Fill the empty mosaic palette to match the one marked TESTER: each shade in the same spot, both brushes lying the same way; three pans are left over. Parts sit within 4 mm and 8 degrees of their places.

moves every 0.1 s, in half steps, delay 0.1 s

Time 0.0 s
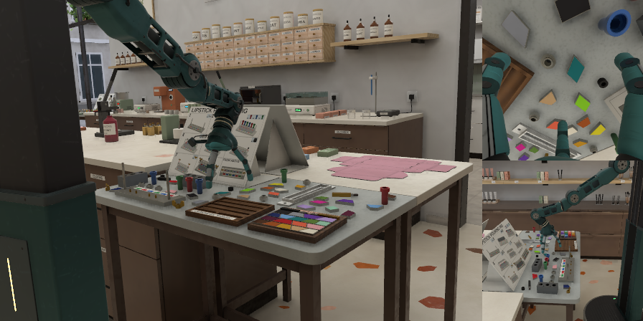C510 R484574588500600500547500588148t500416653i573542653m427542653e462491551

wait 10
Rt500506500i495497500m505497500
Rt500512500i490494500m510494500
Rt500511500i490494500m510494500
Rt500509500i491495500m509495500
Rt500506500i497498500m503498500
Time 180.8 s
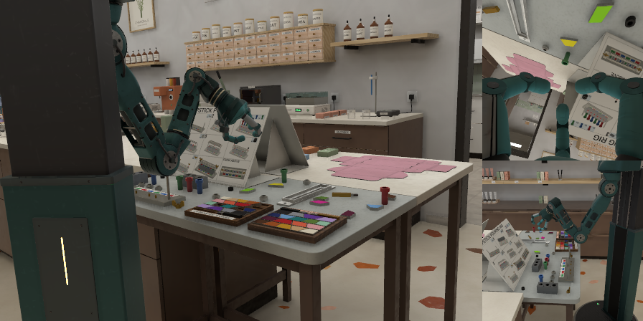C510 R505541601550569553438486577037t500473637i523513636m477513636e441551552

R461468607564506509500
R457468603565506515500
R451468602564508523500
R448468601563508529500
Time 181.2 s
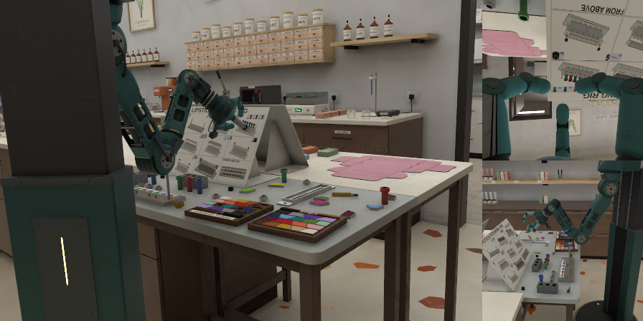C510 R496533625548542577446445564037t500473637i523513636m477513636e438550556

R446468601560510536500
R442472600557514542500
R438478600552516551500
R434484599547516558500
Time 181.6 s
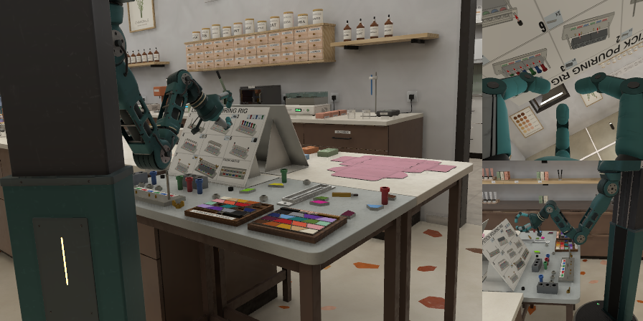C510 R485527644547523585469414541037t500473637i523513636m477513636e436548561

R430490597540520563500
R425498596532522566500
R419508591524524569500
R413514584515524571500
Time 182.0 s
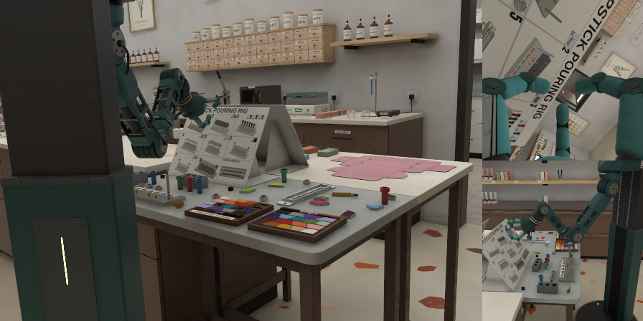C510 R467526668551524582525404513037t500473637i523513636m477513636e431540575

R406516573506526570500
R400518561498526569500
R392518550490526568500
R389518539485528563500
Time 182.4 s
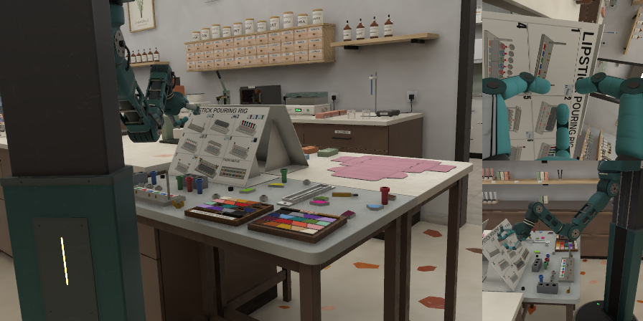C510 R445530681549551571570429502037t500473637i523513636m477513636e424528588

R384518525478528558500
R382518511474526556500
R383516499471524551500
R389518490470524545500
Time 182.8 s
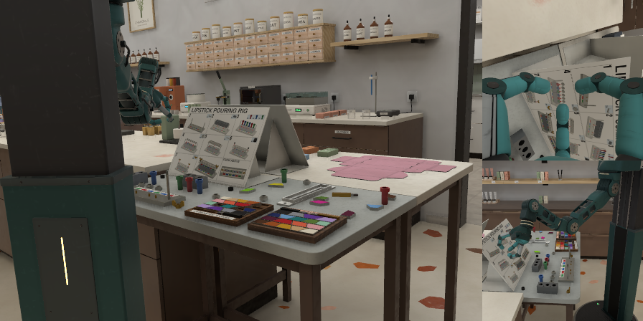C510 R423534684537576553591459496037t500473637i523513636m477513636e418518595

R415526486477518534500
R448530490485510520500
R477520493493504509500
hold
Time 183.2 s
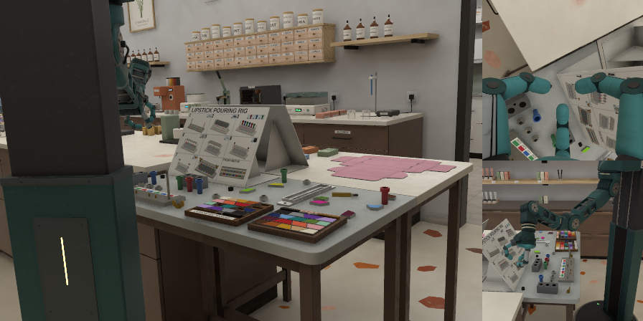C510 R406540681525590536597478489037t500473637i523513636m477513636e413511598

hold
R502500500
B499500499
B496500493
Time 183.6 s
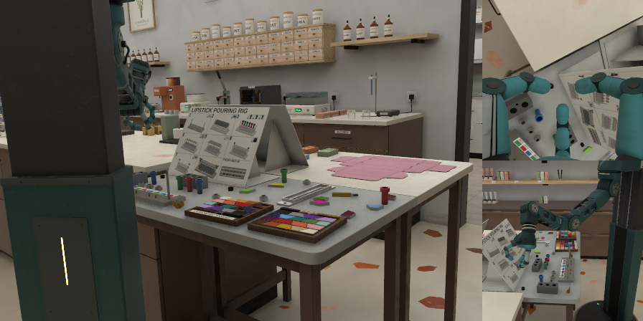C510 R406541681524590536597478489037t500473637i523513636m477513636e413512598

B489500479
R502498498 B480501461
R503496495 B473502444
R505494493 B467503430
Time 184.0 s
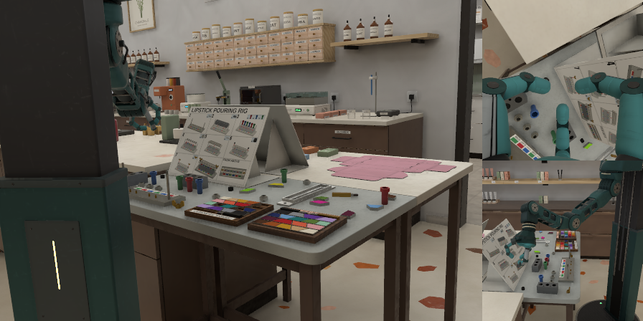C510 R419541674527590534596478482037t500473637i523513636m477513636e419512590

R505496495500502502500 B462503422
B459504418
R500500500500500500500 B459504417
B460505420
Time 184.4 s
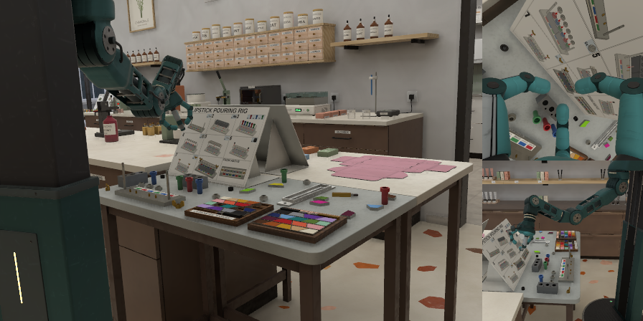C510 R454541652534590527590478461037t500473637i523513636m477513636e435511571

B463504426
R498500501 B467504437
B472503449
R498502504 B480503464
